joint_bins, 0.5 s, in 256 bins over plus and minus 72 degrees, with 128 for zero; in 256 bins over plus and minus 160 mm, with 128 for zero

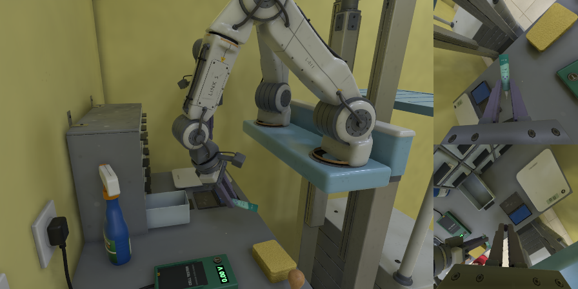R joints -28 7 126 0 47 -108, 556 -41 238, 0 0 -100, -69 -72 0, 8. L joints -4 37 123 19 49 -47, 526 108 104, -46 -22 -86, 46 77 -44, 17. Torso joints 731. Camera 719 700 461, -24 -92 -31, -97 25 1

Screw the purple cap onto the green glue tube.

128 128 128 128 128 102 1 136 129 118 134 144 89 51 128
